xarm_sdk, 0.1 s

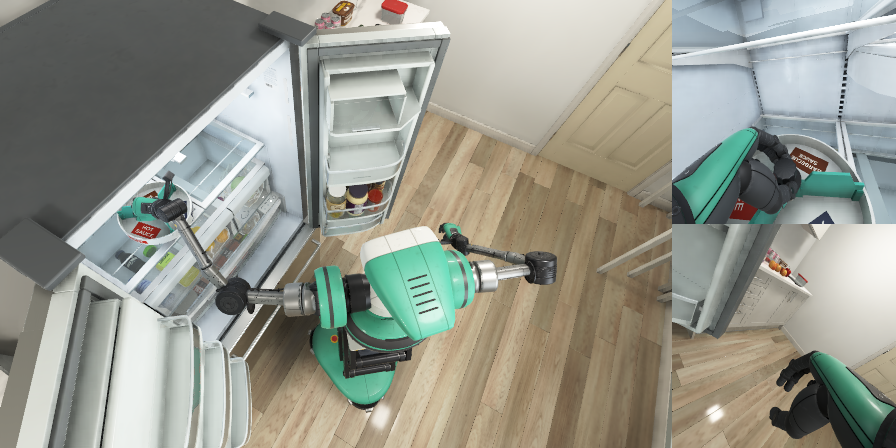R 350 -403 137, 18 -3 -98, 97 -17 18, 29, tips 15 25 124, 23 69 125, 7 69 126, -10 40 66, -22 39 60. L 406 759 577, 54 12 -83, -7 -98 -18, 23, tips 15 -28 124, 23 -67 124, 6 -64 124, -10 -43 56, -22 -42 51. Base. Camera -318 283 1615, 47 -11 -87, -16 -99 4
right.set_servo_cartesian([349.9, -403.1, 136.8, 169.8, 0.0, 79.9])
right.set_gripper_position(261)
right.move_thumb(15.1, 24.7, 124.2)
right.move_index(23.3, 68.9, 125.5)
right.move_middle(6.5, 69.3, 125.5)
right.move_ring(-9.7, 40.0, 65.7)
right.move_little(-21.7, 39.0, 59.6)
left.set_servo_cartesian([405.6, 759.0, 576.6, -167.7, -31.3, -10.6])
left.set_gripper_position(203)
left.move_thumb(15.1, -27.6, 123.7)
left.move_index(23.1, -66.9, 124.2)
left.move_middle(5.9, -64.1, 124.2)
left.move_ring(-10.2, -43.1, 56.2)
left.move_little(-21.9, -41.7, 50.6)
base.move(0.0, 0.0, 0.0)

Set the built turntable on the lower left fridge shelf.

right.set_servo_cartesian([349.2, -404.7, 136.3, 169.8, -0.1, 79.9])
left.set_servo_cartesian([400.3, 787.1, 573.8, -168.9, -31.3, -9.0])
left.set_gripper_position(70)
left.move_thumb(19.0, -52.3, 115.3)
left.move_index(21.7, -55.3, 120.6)
left.move_middle(5.8, -53.0, 119.4)
base.move(0.0, -0.1, 0.0)
